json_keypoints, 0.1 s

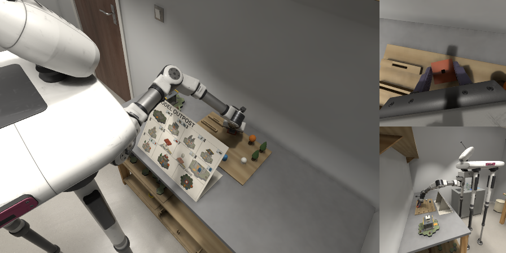R 890 -61 27, 47 24 -85, 46 -89 1, 51. Base. Camera 105 -461 931, 49 46 -74, 74 -67 7
{"arm": {"points": [834.6, -89.3, 129.6, 874.1, -29.3, 27.0, 906.8, -92.6, 27.4]}, "base": [0.0, 0.0, 0.000]}

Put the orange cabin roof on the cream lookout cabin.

{"arm": {"points": [832.1, -80.8, 156.6, 873.2, -23.4, 54.1, 903.1, -82.6, 54.4]}, "base": [0.1, 0.0, 0.000]}
